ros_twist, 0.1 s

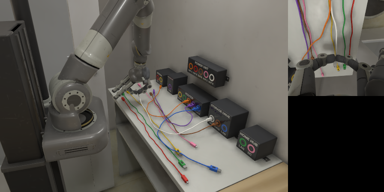R 373 402 65, -4 20 -98, -100 -5 4, 0, tips 0 -13 158, 30 126 155, 0 9 160, -30 123 158. Camera 123 -699 648, 22 85 -47, 97 -25 0

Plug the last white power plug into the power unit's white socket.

twist: {linear: {x: -0.046, y: -0.128, z: 0.178}, angular: {x: -0.04, y: 0.02, z: -0.64}}
gripper: {position: 0.000}
thumb: {thumb_x: 0.000, thumb_y: 0.000, thumb_z: 0.000}
index: {index_x: 0.000, index_y: 0.000, index_z: 0.000}
middle: {middle_x: 0.000, middle_y: 0.000, middle_z: 0.000}
ring: {ring_x: 0.000, ring_y: 0.000, ring_z: 0.000}
